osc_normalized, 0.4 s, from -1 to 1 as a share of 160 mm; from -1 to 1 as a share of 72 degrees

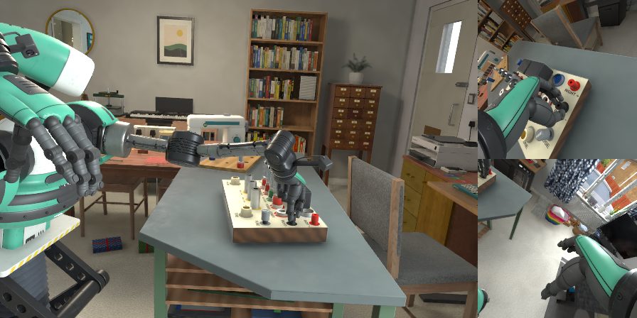R 344 -329 285, 1 0 -100, 100 0 1, 96, tips 15 -12 123, 21 106 124, 4 106 125, -13 107 122, -28 104 102. L 673 151 75, 0 -1 -100, -30 -95 1, 16, tips 15 -30 124, 24 -61 125, 6 -61 125, -10 -40 66, -21 -39 60. Base. Camera 643 -729 433, -13 96 -24, 99 15 5

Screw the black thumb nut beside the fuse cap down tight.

[0.000, 0.000, 0.000, 0.000, 0.000, 0.000, -1.00, 0.000, 0.000, 0.000, 0.000, 0.000, 0.000, 0.000, 0.000, 0.000, 0.000, 0.000, 0.000, 0.000, 0.000, 0.000, -0.004, -0.001, 0.001, -0.001, 0.004, 0.014, 0.99, 0.012, -0.103, -0.025, -0.005, 0.034, -0.010, -0.006, 0.026, -0.016, 0.000, 0.000, -0.019, -0.002, 0.000, -0.013, 0.000, 0.000, 0.000]
